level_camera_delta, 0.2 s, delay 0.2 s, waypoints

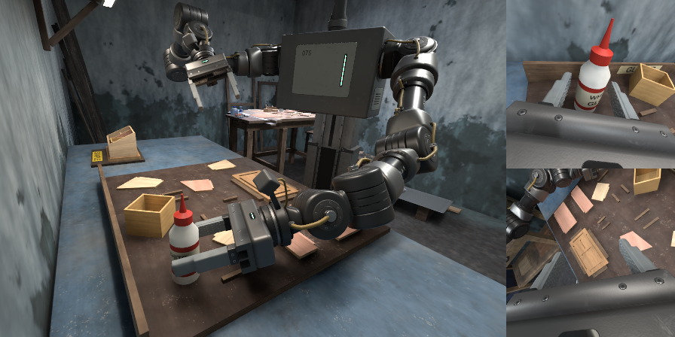R -90 45 666, 37 74 -56, -93 33 -18, 90. L -88 231 291, -95 22 -20, -20 0 98, 62. Base. Camera 292, 2 33 94, 100 -5 0

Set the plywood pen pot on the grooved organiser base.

R501499500500500500500 L498500500500499501472 B500500501
